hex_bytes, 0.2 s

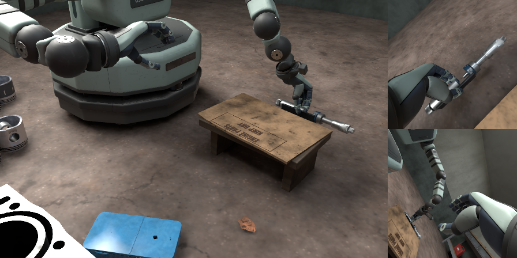R -70 267 732, 71 61 36, 32 -73 60, 45, tips 13 11 105, 18 68 106, 3 68 105, -10 68 102. L 314 518 942, 1 94 -35, -80 -20 -57, 12, tips 14 -26 104, 18 -49 105, 4 -53 105, -10 -51 102. Camera 624, 0 53 85, 100 0 0

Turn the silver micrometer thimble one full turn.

7F986A8C27A77D063D68E80080080080080080080080080080080D80082A88465178383096DFFF7F27FB805800800800800800800800800800
